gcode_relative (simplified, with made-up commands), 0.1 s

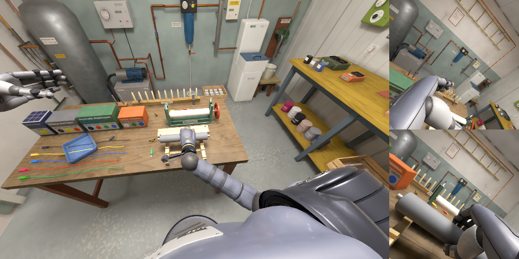R 539 -128 90, 55 -14 -82, 80 -20 57, 37, tips 16 20 125, 20 72 125, 4 72 125, -13 72 122, -27 70 109. L 542 205 483, 6 -98 -20, -100 -7 3, 96, tips 15 12 123, 21 -106 124, 4 -106 125, -13 -107 122, -28 -104 102. Base. Camera 123 -28 666, 60 -23 -77, -36 -93 0

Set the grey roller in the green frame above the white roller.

T1 G91 G1 X11.3 Y-8.2 Z14.1 A0.1 B-0.2 C0.0 S22.1
